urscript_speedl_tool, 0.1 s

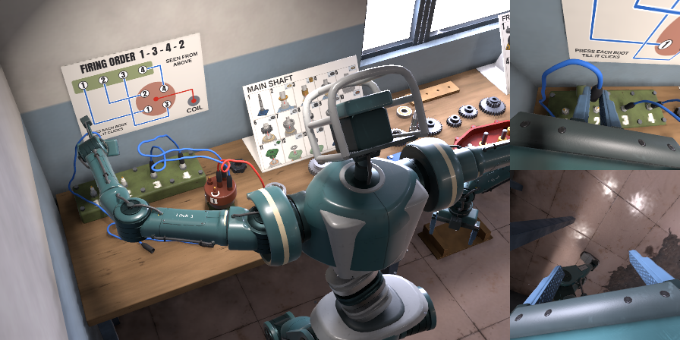R 568 1515 1215, 0 100 0, 92 0 -39, 110. L -501 1224 1342, -14 65 74, 99 2 17, 16. Base. Camera 2211, -2 70 71, 100 3 0

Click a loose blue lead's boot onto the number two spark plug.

speedl(in_tool([0.000, 0.000, 0.000, 0.00, 0.00, 0.00]), a=5) # right
rq_move(0) # right
speedl(in_tool([0.000, 0.000, 0.000, 0.00, 0.00, 0.00]), a=5) # left
rq_move(255) # left
set_base([0.000, 0.000, 0.00])
